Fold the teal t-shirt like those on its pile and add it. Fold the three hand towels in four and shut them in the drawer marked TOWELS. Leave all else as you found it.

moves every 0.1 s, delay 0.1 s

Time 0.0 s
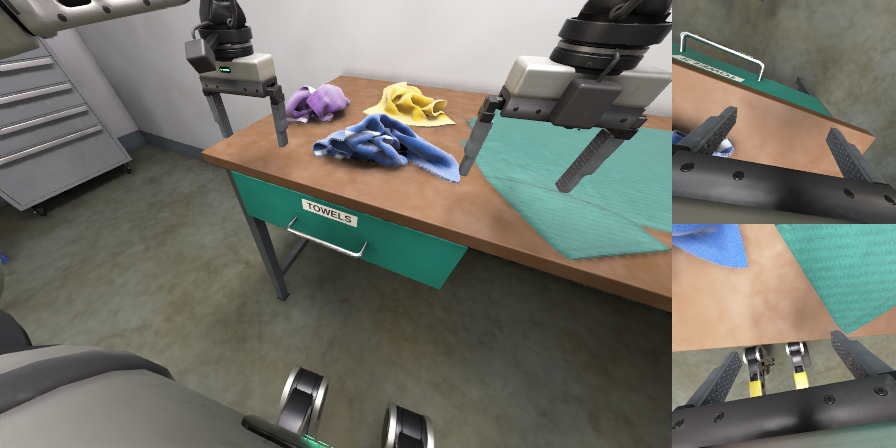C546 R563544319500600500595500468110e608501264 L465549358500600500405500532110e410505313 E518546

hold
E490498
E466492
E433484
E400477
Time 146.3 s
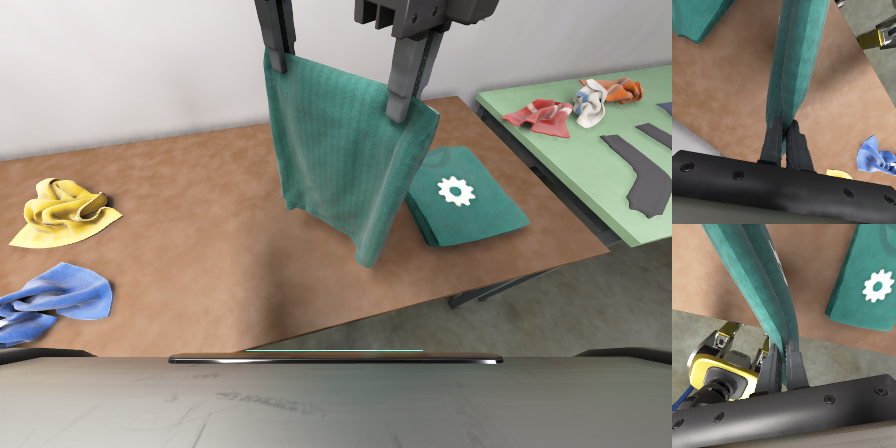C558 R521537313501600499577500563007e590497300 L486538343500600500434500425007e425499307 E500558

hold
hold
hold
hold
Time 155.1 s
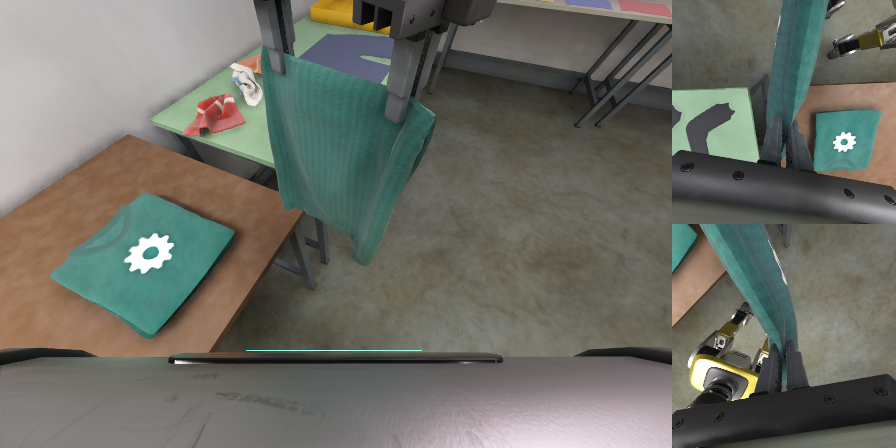C558 R520537313501600499578500563007e589498301 L485538343500600500434500425007e425499307 E500558

R500499500500499500500 B515501580
L499499500500499500500 B516501582
B517501584
L500500500 B517501585
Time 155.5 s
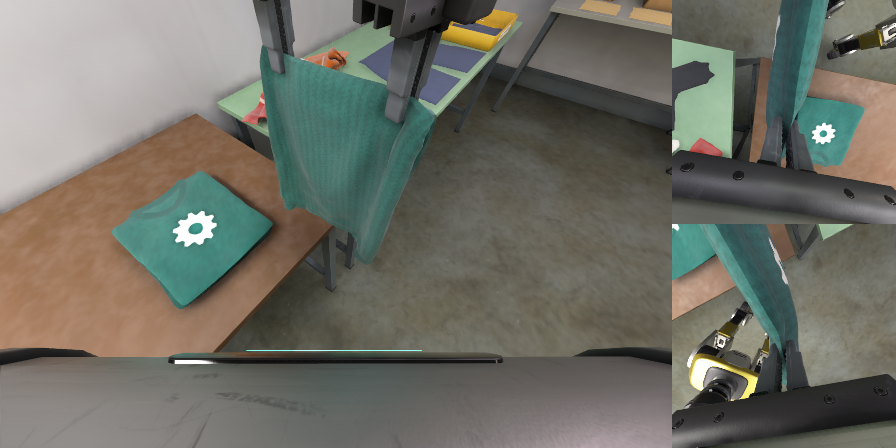C558 R520537313501600499577500564007e589498301 L485538343501600500435500424007e425499307 E500558

R499500500 B517501586
R499500499 B517502586
B517502585
B517501584
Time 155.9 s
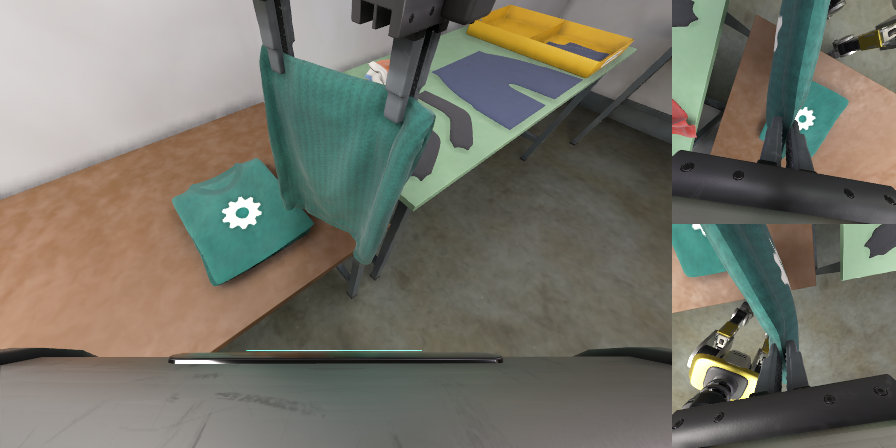C558 R520537313501600499577500564007e589498301 L485538343501600500435500424007e424499307 E500558

B516501582
B515501579
B515501576
B515501572
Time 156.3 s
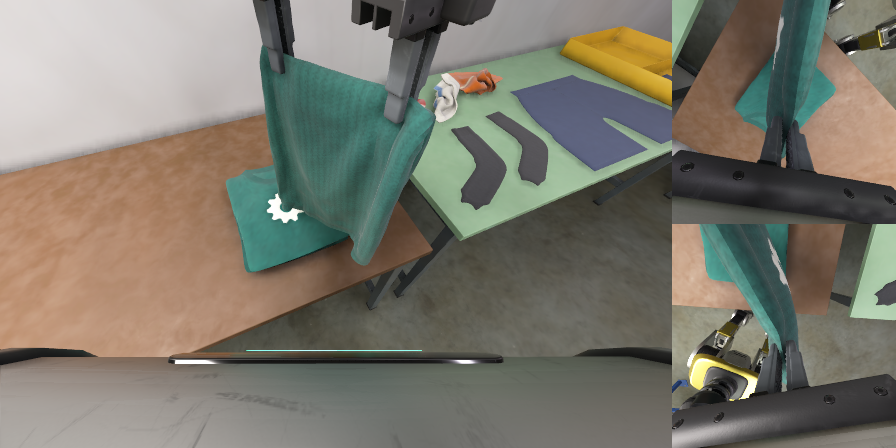C558 R520537313501600499577500564007e589498301 L485538342501600500435500424007e425499307 E500558

B514501568
B512501563
B511500559
B510500553
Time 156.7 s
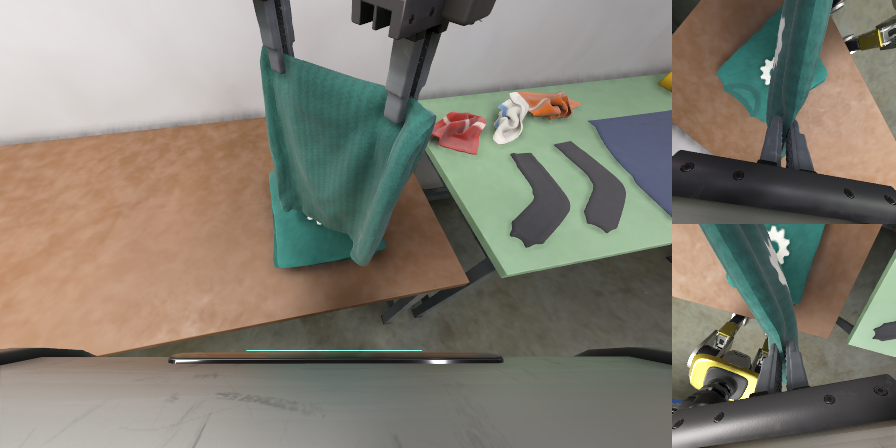C558 R520537313501600499577500564007e589498301 L485538342501600500435500424007e425499306 E500558

R501500500 B510500547
R501500500 L501500500 B508501540
B507501534
B505500527
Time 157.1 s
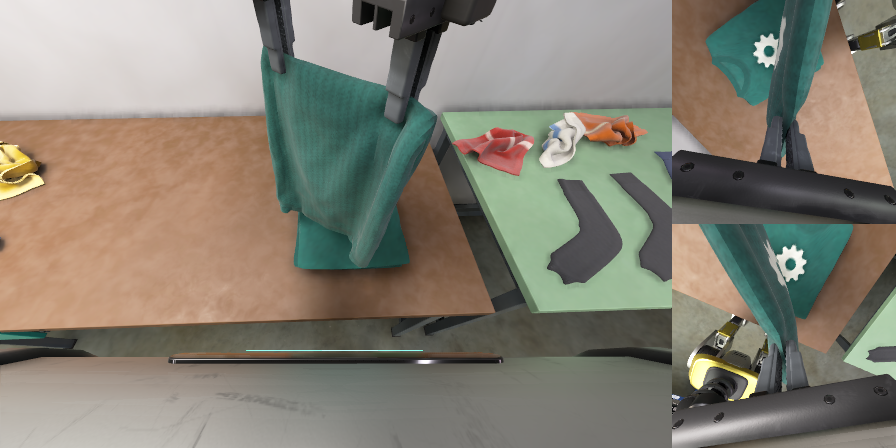C558 R520537313501600499577500564007e589498301 L485538342501600500435500424007e425499306 E500558

B504500520
B503500512
R501499499 L501499500
hold
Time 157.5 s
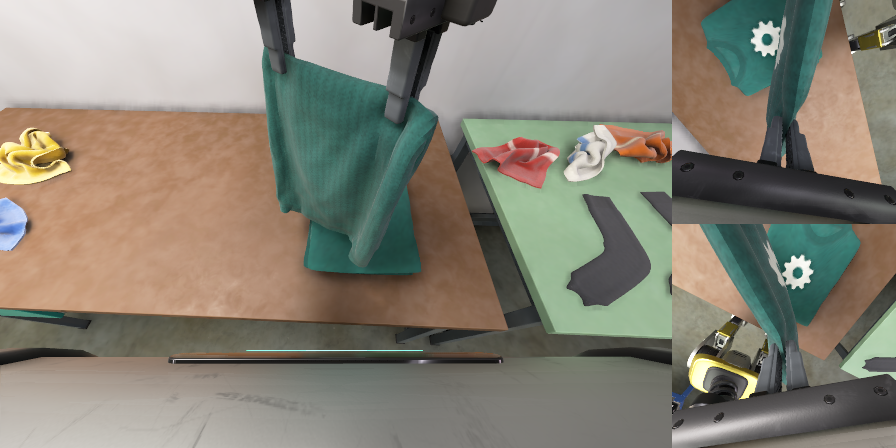C558 R520537313501600499577500564007e589498301 L485538342501600500435500424007e425499307 E500558

hold
R500500500 L500500500
hold
R500500500500500500500
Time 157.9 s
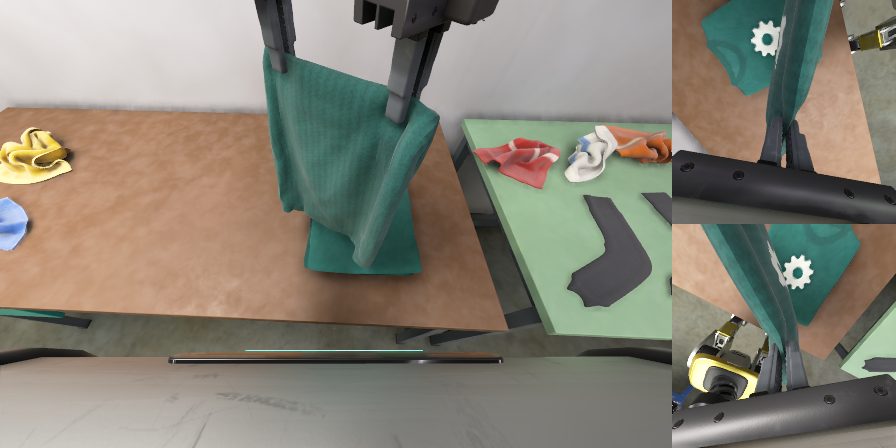C558 R521537313501600499577500564007e590498301 L486538343501600500435500424007e425499307 E500558

hold
hold
hold
hold
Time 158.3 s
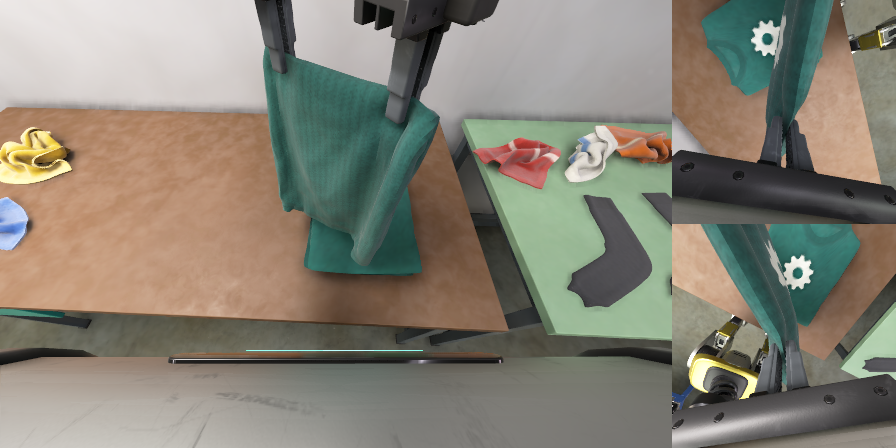C558 R521537313501600499577500563007e590498301 L486538343501600500435500424007e425499307 E500558

R500500500
hold
hold
hold
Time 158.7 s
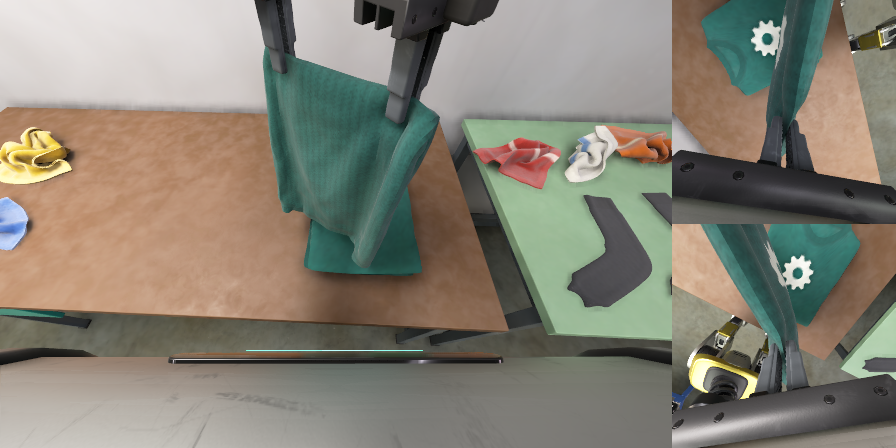C558 R521537313501600499577500563007e590498301 L486538343501600500435500424007e425499307 E500558

hold
hold
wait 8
R503500507501501500500 L502500504501498500500
R507500515503502500500 L503500509503496500500
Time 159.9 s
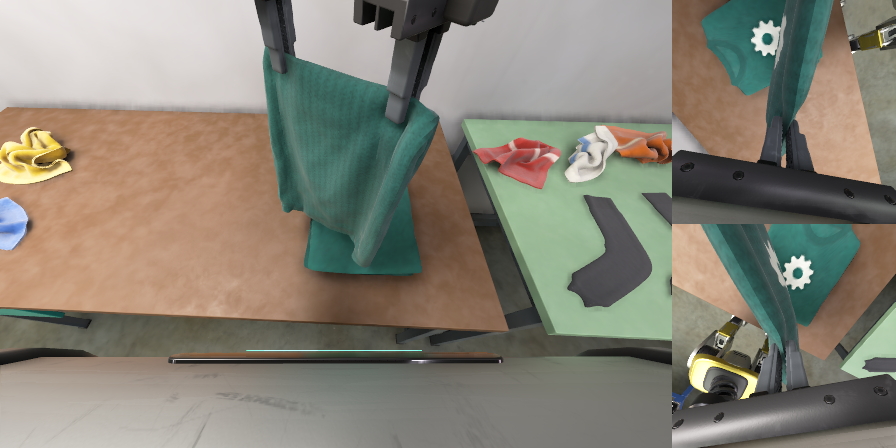C558 R521537313501600499577500563007e590498301 L486538343501600500435500424007e425499307 E500558

R511500524504502500500 L505500515504493499500
R513500529505503500500 L506500518505492499500
R514500531505504500500 L506500519505491499500
R514500532506504500500 L506500520506491499500
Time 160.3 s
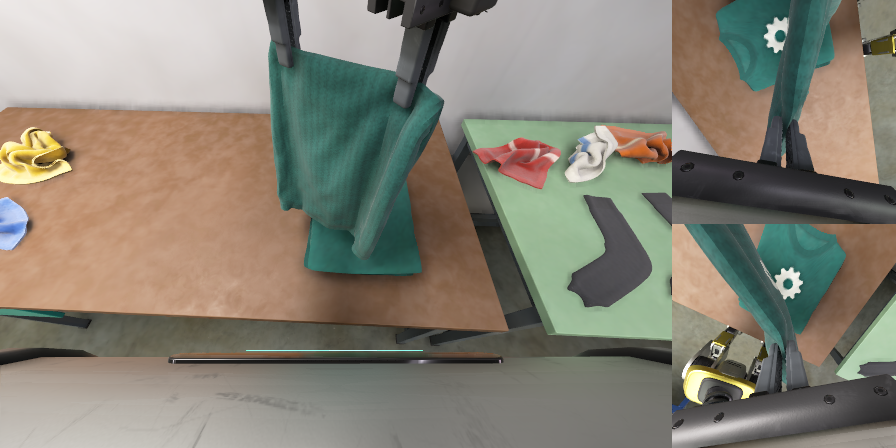C558 R525537322501600505580497560007e592499300 L488538348501600505441505419007e428499307 E500558

R513500532506503500500 L505500520506491499500
R512500532506503501500e504501498 L506500520506491499500
R512500532506504501500 L506500519505491499500
R512499532506504500500 L506500520506492499500
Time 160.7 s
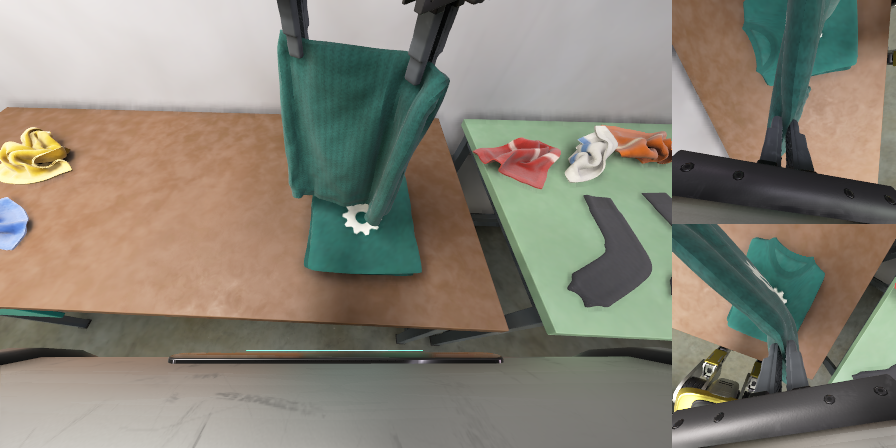C558 R530537335500599512583493556007e594501300 L490538357502599513453512413007e432499308 E500558

R510500532506503500500 L505500520506492499500
R509500533506502500500 L504500521506492499500
R510501535507501499500 L505501522506492498500
R510501537507500499500 L506501523506492497500
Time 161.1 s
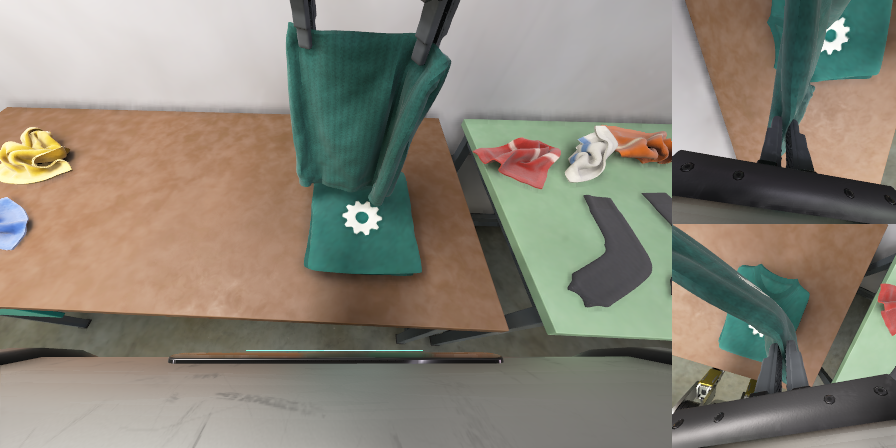C558 R535537349501598521585489551007e594502300 L493538365501598521464520409007e437499309 E500558

R510501539507500499500 L506502524506492497500
R510502541507499499500 L506502525507493497500
R509503541507499499500 L506503525507493498500
R509504540507499500500 L506504524507493498500
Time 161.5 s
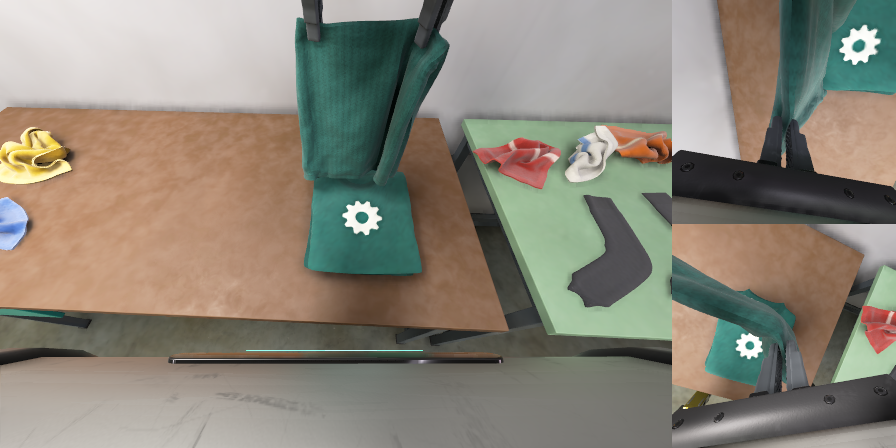C558 R539538366502595530585483550007e590504303 L495539375503595530475530408007e442501311 E500558

R508504537507499500500 L506505523506493497500
R507504533507500499500 L505505521506493497500
R505505528507500499500e492501504 L503506519507492497500
R504507523507499499500e495494500 L502507515507493497500
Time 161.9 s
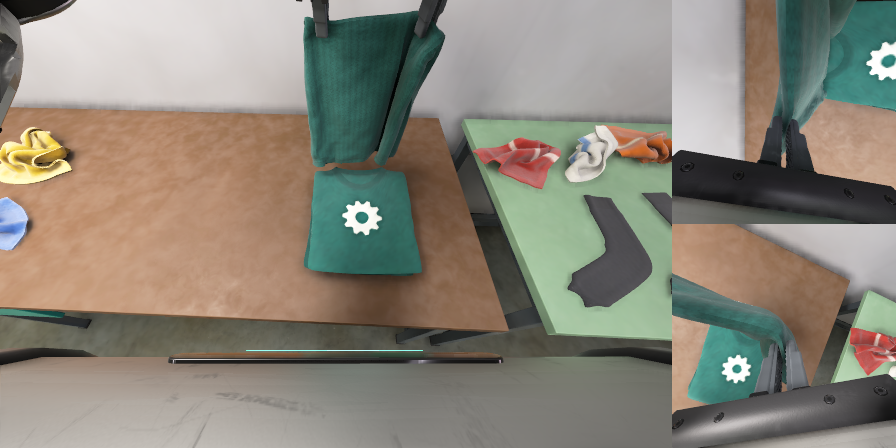C558 R543540381502592538584478549007e586506306 L498541385503592538486538409007e449503312 E500558

R503510516506500500500e500496499 L500511512506495498500
R502514511506500500500e504503500 L500516508505497499500
R501521507505500500500 L500521506504498499500
R501526504504500500500 L499525504503499500500
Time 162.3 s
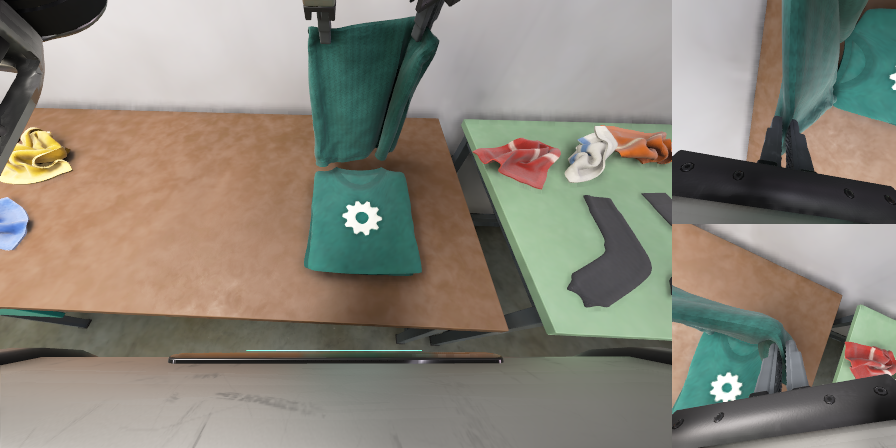C558 R544545389502589546584473548007e585506306 L499546391503589546494547412007e449506313 E500558

R501523502 L498522503503500500500
R501518501502501500500 L499517501
R500509500 L499510500
hold
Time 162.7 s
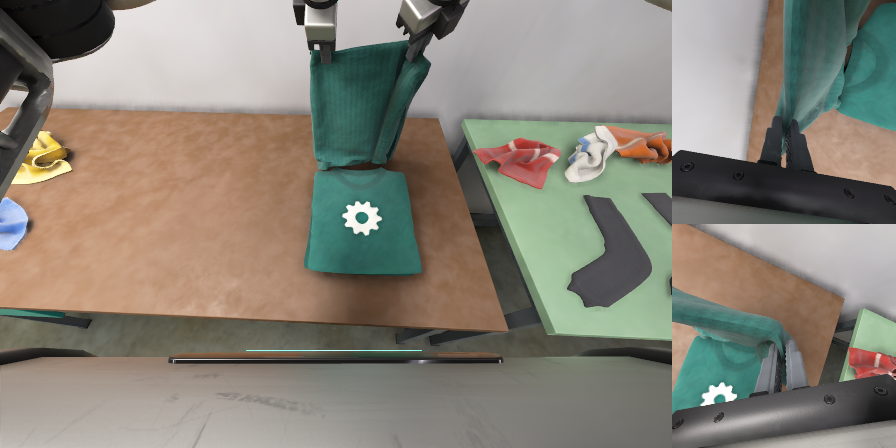C558 R544554390502587550584471547007e587510306 L499555392503587550495550413007e446510313 E500558

L499500499
hold
hold
hold
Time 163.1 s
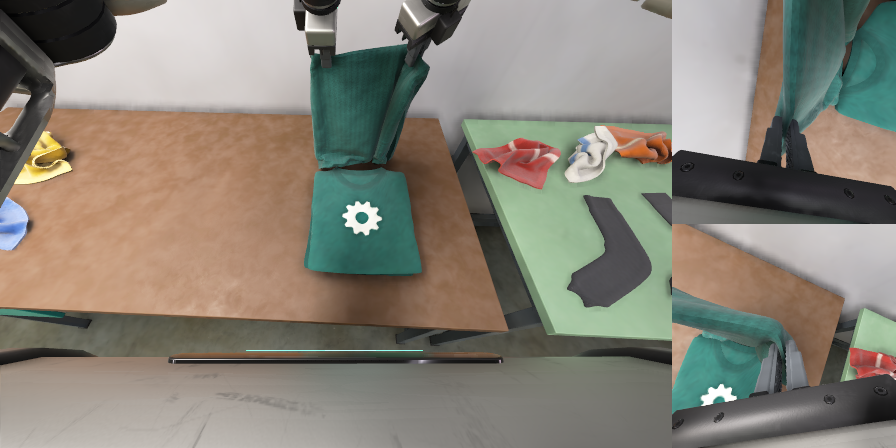C558 R544555390502587550584471546007e588511306 L499556392503587550495550413007e446510314 E500558

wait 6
R501499500503499498500 L499499500502499500500
R501498499506497496500 L499498499505499500500
R501496498509495494500 L498496499507500500500
R501495498511494494500 L498495499508500500500
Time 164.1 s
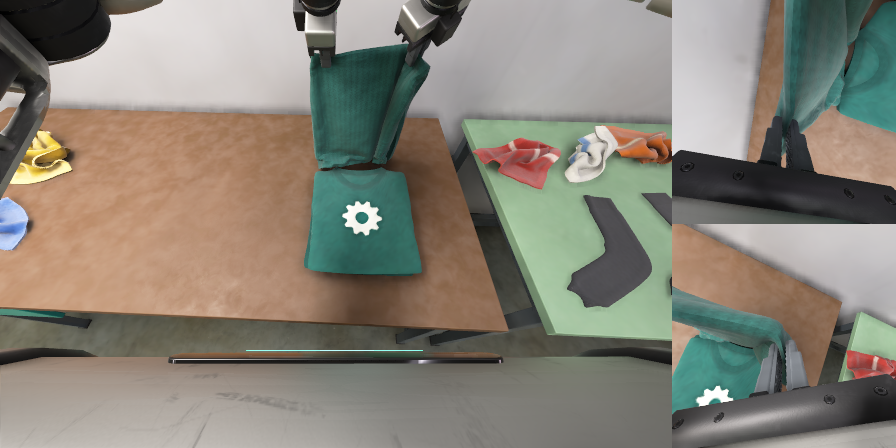C558 R544555390503585553582467547007e589510305 L499556392503585552496552415007e445510313 E500558

R501496499512493493500 L498495499509499500500
R501496499512493493500 L499496498509500500500
R500496499512493493500 L498497498509500500500
R500497499512493493500 L498497499509500499500
